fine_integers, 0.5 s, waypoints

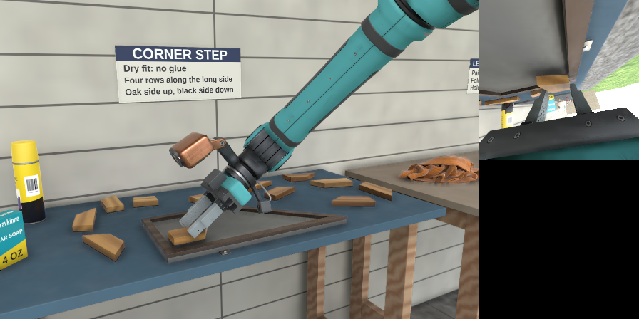R 405 440 48, -26 74 -62, -94 -33 0, 42. Camera -312 429 325, 97 -12 -20, -12 -99 -1
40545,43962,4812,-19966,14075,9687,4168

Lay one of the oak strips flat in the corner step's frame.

40267,44165,3646,-20000,14122,9663,3020
